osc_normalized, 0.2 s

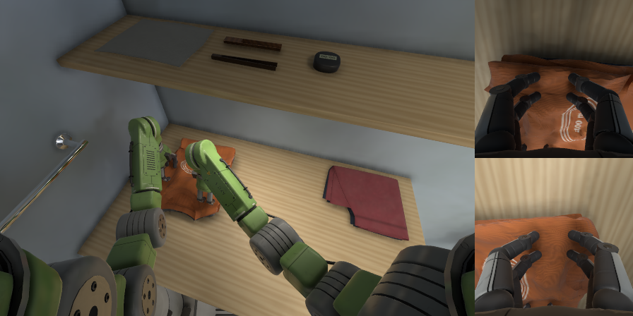R 451 104 79, 1 0 -100, -97 26 -1, 44, tips 18 -30 147, 18 30 147, -18 30 147, -18 -30 146. L 549 294 80, 1 0 -100, 97 -26 1, 44, tips 19 30 147, 18 -30 147, -18 -30 147, -18 30 146. Base. Head 0 54. Camera 107 2 795, 58 0 -81, 0 -100 0

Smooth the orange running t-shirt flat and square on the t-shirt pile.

[0.001, -0.001, 0.069, -0.007, -0.008, 0.000, 0.29, 0.000, 0.000, 0.000, 0.000, 0.000, 0.000, 0.000, 0.000, 0.000, 0.000, 0.000, 0.000, 0.001, 0.002, 0.070, -0.005, -0.010, 0.000, 0.30, 0.000, 0.000, 0.000, 0.000, 0.000, 0.000, 0.000, 0.000, 0.000, 0.000, 0.000, 0.000, 0.000, 0.000, 0.000, 0.000, 0.000]
